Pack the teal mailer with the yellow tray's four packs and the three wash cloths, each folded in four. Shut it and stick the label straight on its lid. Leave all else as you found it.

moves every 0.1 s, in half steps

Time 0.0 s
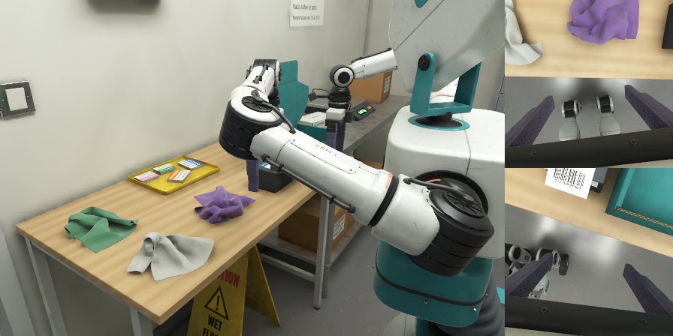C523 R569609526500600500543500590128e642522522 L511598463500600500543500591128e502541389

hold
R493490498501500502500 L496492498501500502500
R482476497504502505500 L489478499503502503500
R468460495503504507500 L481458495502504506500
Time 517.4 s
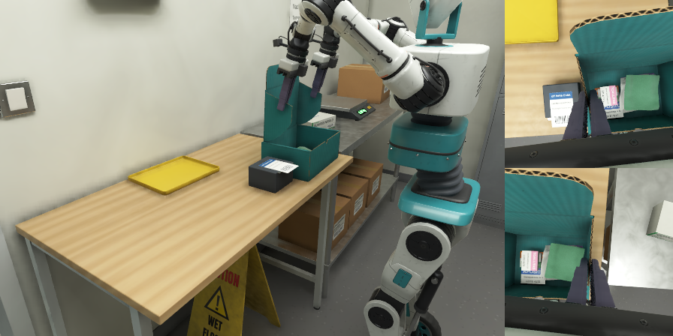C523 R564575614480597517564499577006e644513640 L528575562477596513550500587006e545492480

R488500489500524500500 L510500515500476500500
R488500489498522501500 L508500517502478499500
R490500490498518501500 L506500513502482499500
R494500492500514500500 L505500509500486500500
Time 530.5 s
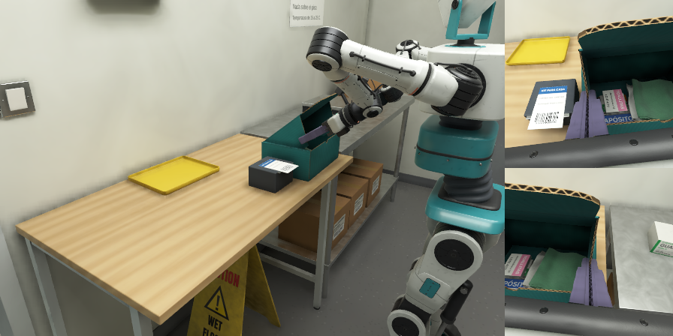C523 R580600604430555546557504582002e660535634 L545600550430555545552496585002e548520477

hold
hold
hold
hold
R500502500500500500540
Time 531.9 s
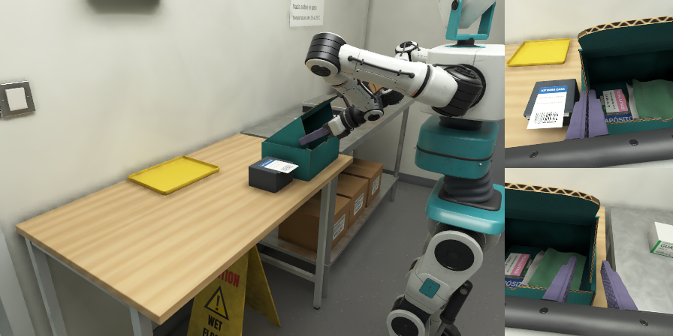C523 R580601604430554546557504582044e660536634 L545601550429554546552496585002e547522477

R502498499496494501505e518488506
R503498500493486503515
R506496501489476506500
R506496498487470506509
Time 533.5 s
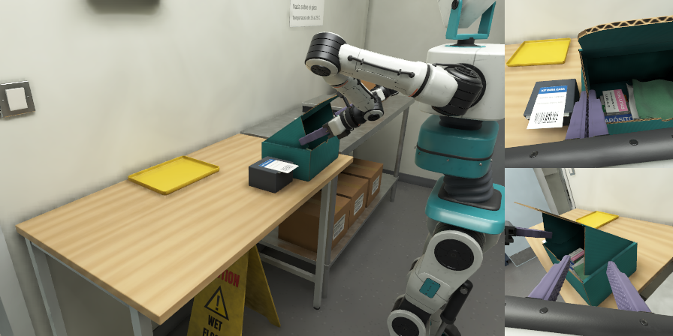C523 R592591609415533460471534590061e717537635 L545601550429554546552496585002e547522477

R522478508509472518500e509518498
R514478504512474521495e501516502
R508476504514478524500e498512504
R506476501516480526496e494510505
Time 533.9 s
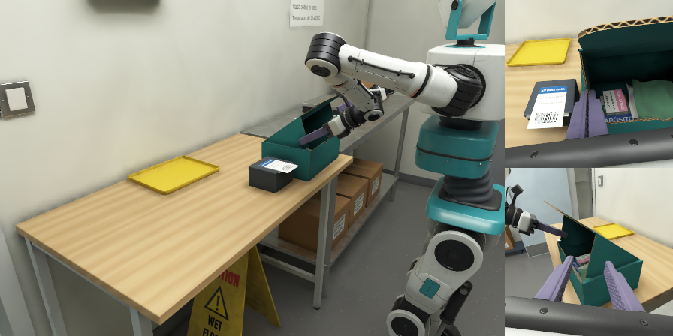C523 R594587610418526448452521585056e718541635 L545601550429554546552496585002e547522477

R504478499516480526500
R503480497516480526497 L500502500
R500480497518484526500
R499480496518486526496
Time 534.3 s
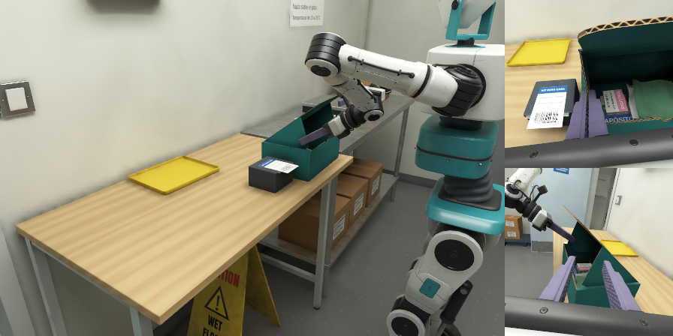C523 R595582609423517439437495578045e715542636 L545601550429554546552496585002e547522477

R499480496517484527500
R499482496517484527497
R498482494518486526500
R499482493518486526497
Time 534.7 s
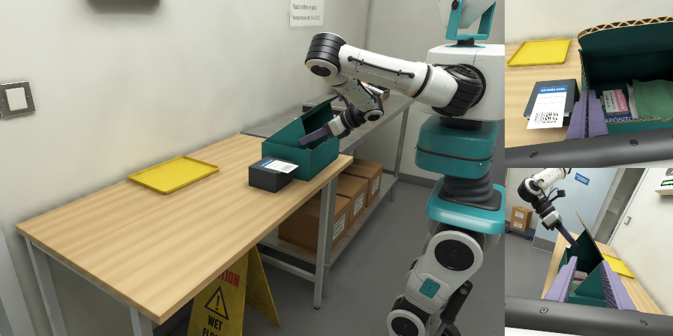C523 R595577608428510432432471568039e712542637 L545601550429554546552496585002e547522477

R498482494518486526500
R497484493517486527497
R497482493517486527500
R498482494518486526497
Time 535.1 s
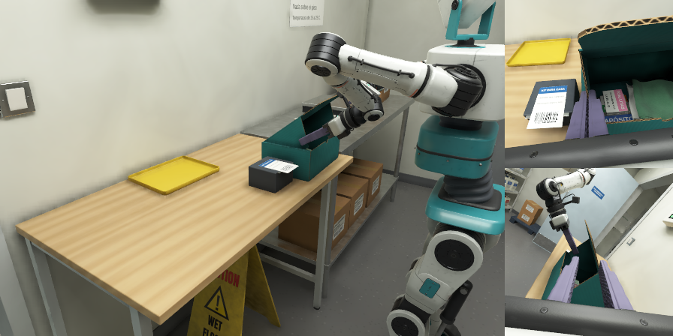C523 R594574607434506425434449554033e707543638 L545601550429554546552496585002e547522477

R498482494518486526500
R495484491517486527496
R492488486515486529500
R491488482514486530500
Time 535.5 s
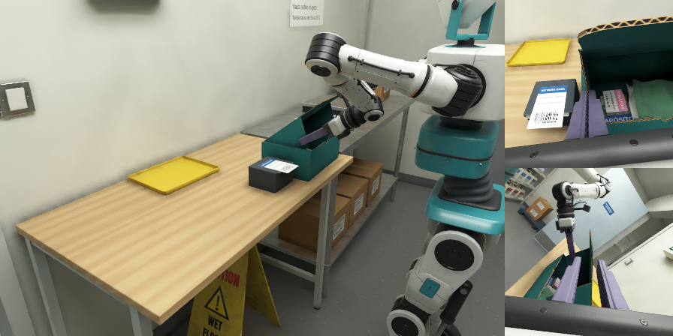C523 R593570604442503419442429539029e702544639 L545601550429554546552496585002e547522477

R489490483510490525500
R489494486505494516500
R492498491502496509500e486498501
Re493496501
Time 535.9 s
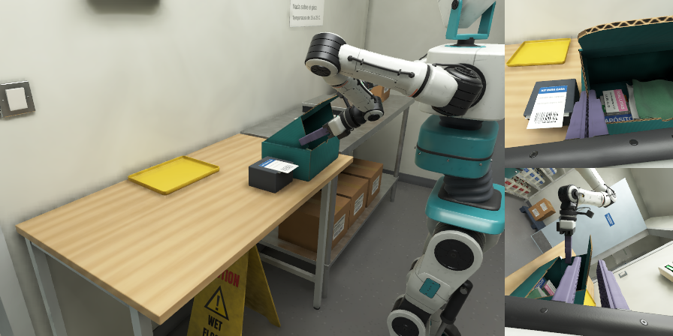C523 R591569602445500416449421534029e697544640 L545601550429554546552496585002e547522477

R500500500
hold
R499500498500500500495
R494500492
R488500482500500500488
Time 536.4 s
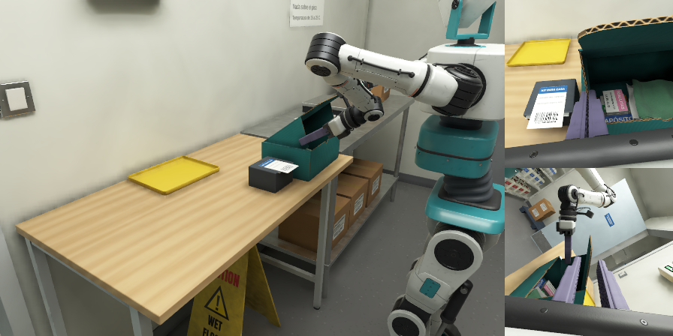C523 R591569601445500416449421534029e696544640 L545601550429554546552496585002e547522477

R482502471
R477502465500500500484
R478500469
R484500477
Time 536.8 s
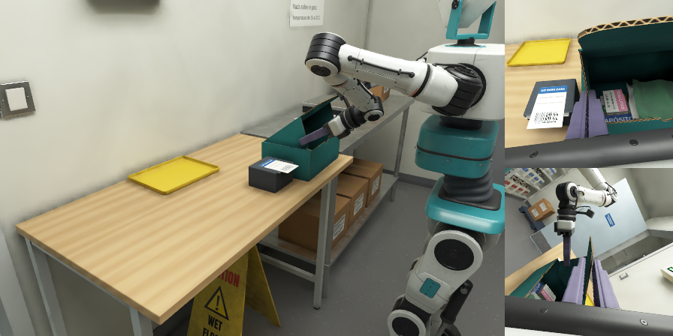C523 R586569594446500416449421534013e693545640 L545601550429554546552496585002e547522478

R491500489
hold
hold
hold
R500500500502500499486
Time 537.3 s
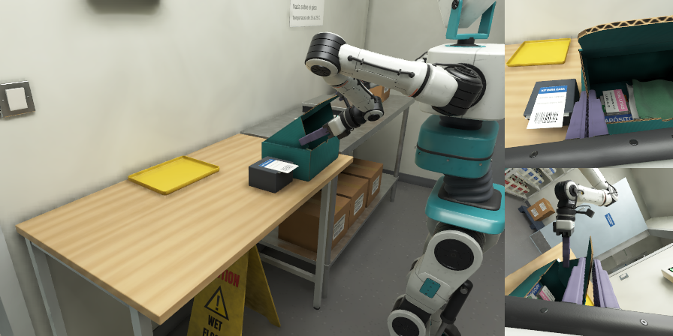C523 R585569593445500416449421534013e693545640 L545601550429554546552496585002e547522477

hold
hold
hold
hold
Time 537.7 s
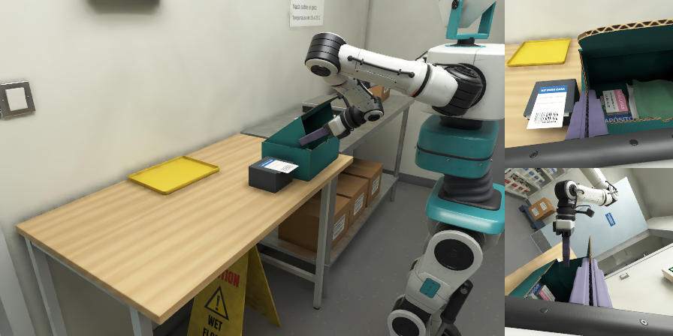C523 R585569593445500416449421533002e693545640 L545601550429554546552496585002e547522478

R502502499499500498500
hold
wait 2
L500500500500500497540
L500500500500500497540
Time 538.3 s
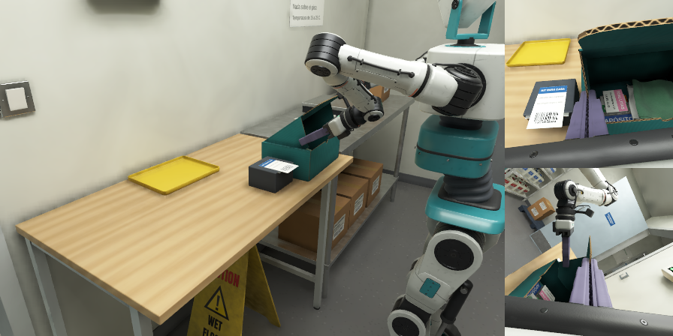C523 R585569593445500416449421534001e693545640 L545601550429554546552496585002e547522478

L500500500500500497540
L500500500499500498537
hold
hold
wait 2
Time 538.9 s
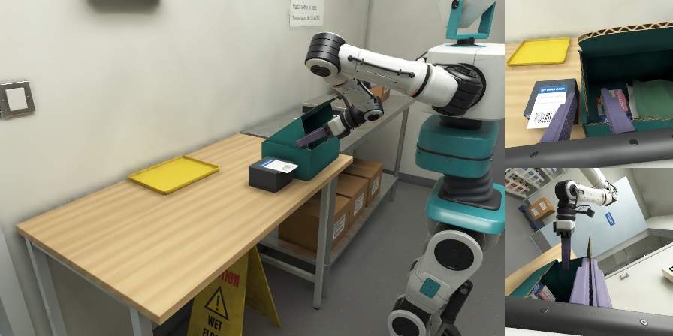C523 R585569593445500416448421534001e693545640 L545601550430555546552496585045e547522477

L500498500503506497506e496506475
L502498499505514496515e490510446
L502496493507522492500e490516408
L505494491510528490509e496524380
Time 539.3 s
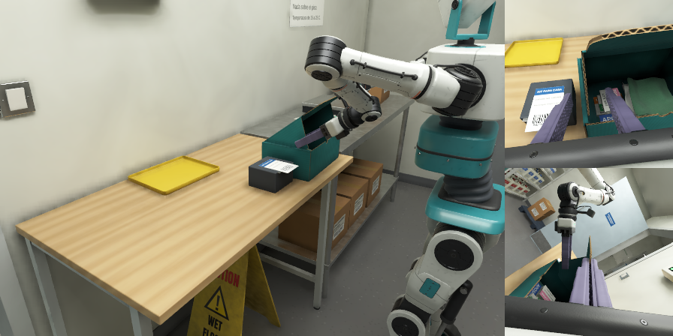C523 R585569593445500416448421534001e693545640 L545601550436555554560492580060e545524466

L505490491514530489500e506530364
L508490491514530489507e518534363
L507490487514528486500e533536366
Re497494500 L505488481513526484504e545532371
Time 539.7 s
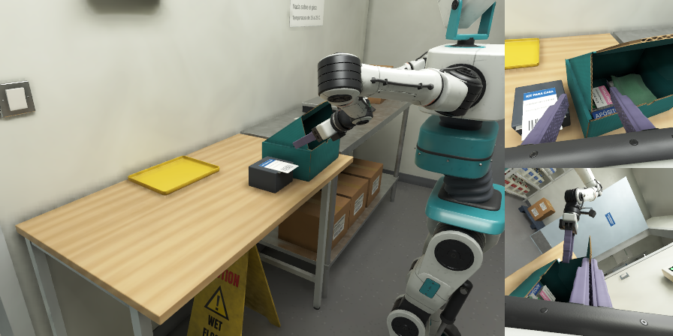C523 R585569593445500416448421534001e693545640 L546599547453554569573480565076e549531436

L498480463505522483500e560522383
L493472447496514483500e565502396
L489466445489506483500e556490427
L487464449483500485500e542494451
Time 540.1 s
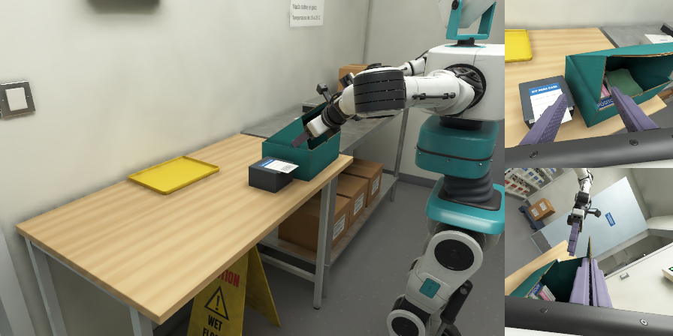C523 R585569593445500416448421534001e693544640 L545592537470559575577469555080e562533414

L483460460476496486500e518492481
L480450475472492484500e493470513
L479442493470490485503e475440546
L478436510469488487500
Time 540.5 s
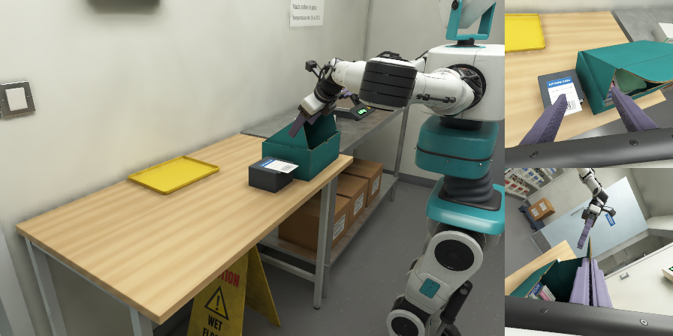C523 R585569593445500416448421534001e693544640 L541581531474575561571472565080e562526415

L478436523469486487504
L482440535472486487500
L494456551474486490505
L507478566478490495500
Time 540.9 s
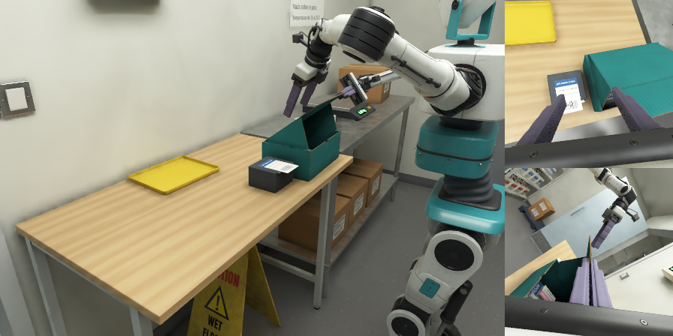C523 R585569593445500416448421534001e693544640 L537568539476589540562482577085e557507437

L516498574483494498500e495450615
L520512576489496499500e500464605
L524520575492496499500e503476600
L527522576493496501500
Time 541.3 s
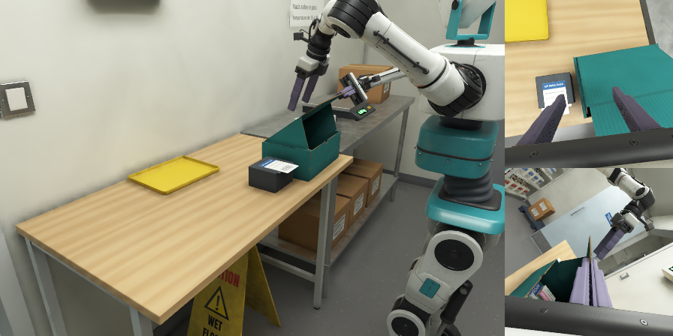C523 R585569593445500416448421534001e693544640 L541569553477593529558489580085e557498461

L526520577493496503503
L524520575491498502500
L524520575493498501500
L524520575493498501500e525508595
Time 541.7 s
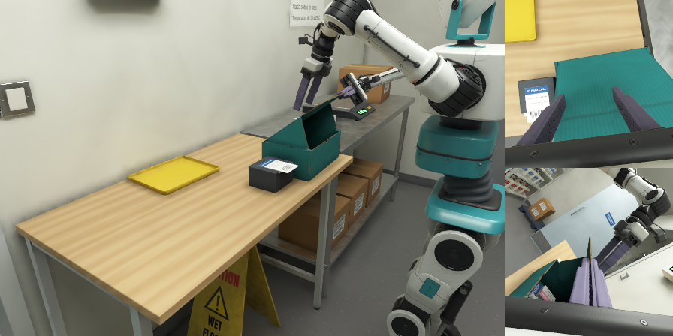C523 R585569593445500416448421534001e693544640 L547574570475594522556496582085e560499484

L523518566493498501500
L519514552496498501500
L512508531498498501500
L504504512
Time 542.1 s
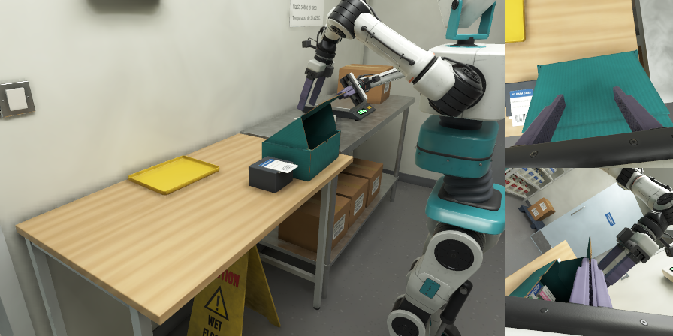C523 R585569593445500416448421534001e693544640 L552578584474595517554500584088e565501498

hold
hold
hold
R501504502504500505500
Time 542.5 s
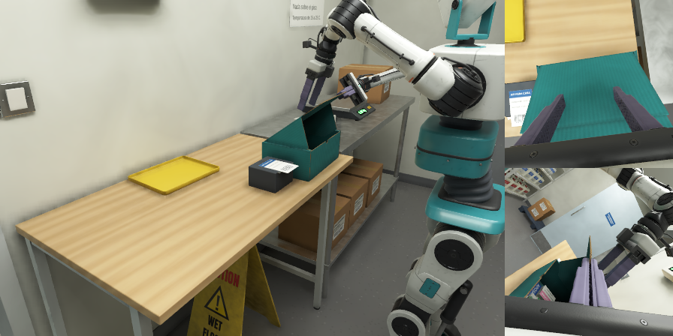C523 R585569593445500416448421534001e693544640 L552578584474595517554500584088e565501498

R503506500506500511500
R504510499510500515500
R506512498512500518500 L500502500
R506514498515500522500 L502502499
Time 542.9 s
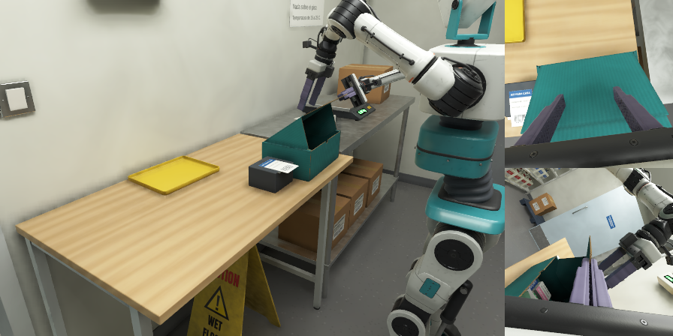C523 R586571592445500416457414528001e694546640 L552578584474595517555500584088e565501498

R506514498514500524500 L502502499
R505514496513500523500 L502502499
R503512497515500522500
R503512497516500523500 L500502500
